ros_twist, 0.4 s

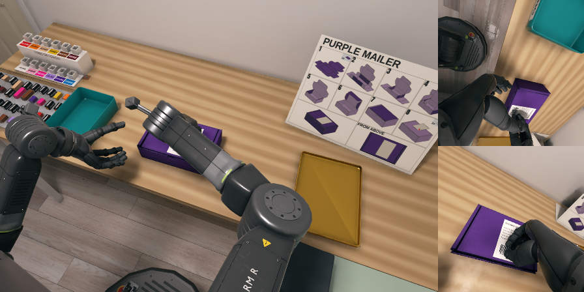R 486 112 98, -14 15 -98, 99 4 -14, 5, tips 15 37 125, 21 57 125, 4 57 125, -12 57 122, -27 60 109. L 388 225 149, 89 -32 -31, 29 -13 95, 83, tips 15 2 125, 21 -96 126, 4 -96 125, -13 -96 121, -28 -95 107. Base. Camera 145 -217 754, 49 27 -83, 51 -86 2

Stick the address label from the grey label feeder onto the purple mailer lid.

right_twist: {linear: {x: -0.002, y: -0.001, z: -0.043}, angular: {x: 0.00, y: 0.00, z: 0.00}}
right_gripper: {position: 0.006}
right_thumb: {thumb_x: 0.000, thumb_y: 0.000, thumb_z: 0.000}
right_index: {index_x: 0.000, index_y: 0.000, index_z: 0.000}
right_middle: {middle_x: 0.000, middle_y: 0.000, middle_z: 0.000}
right_ring: {ring_x: 0.000, ring_y: 0.000, ring_z: 0.000}
right_little: {little_x: 0.000, little_y: 0.000, little_z: 0.000}
left_twist: {linear: {x: -0.002, y: 0.001, z: 0.000}, angular: {x: 0.00, y: 0.00, z: 0.00}}
left_gripper: {position: 0.083}
left_thumb: {thumb_x: 0.000, thumb_y: 0.000, thumb_z: 0.000}
left_index: {index_x: 0.000, index_y: 0.000, index_z: 0.000}
left_middle: {middle_x: 0.000, middle_y: 0.000, middle_z: 0.000}
left_ring: {ring_x: 0.000, ring_y: 0.000, ring_z: 0.000}
left_little: {little_x: 0.000, little_y: 0.000, little_z: 0.000}
cmd_vel: {linear: {x: 0.000, y: 0.000}, angular: {z: 0.000}}
